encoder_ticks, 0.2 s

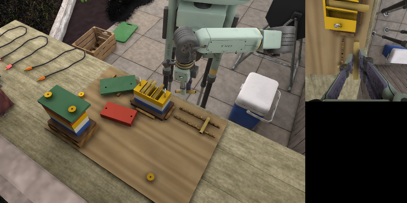R joints -70 117 57 130 48 102 33, 495 -14 164, -6 11 -99, -97 22 8, 12. Torso joints 617. Base. Camera 1076 -22 824, -59 -13 -80, -21 98 0
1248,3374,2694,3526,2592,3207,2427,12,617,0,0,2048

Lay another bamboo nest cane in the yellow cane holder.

1280,3378,2651,3535,2562,3193,2131,0,617,0,0,2048
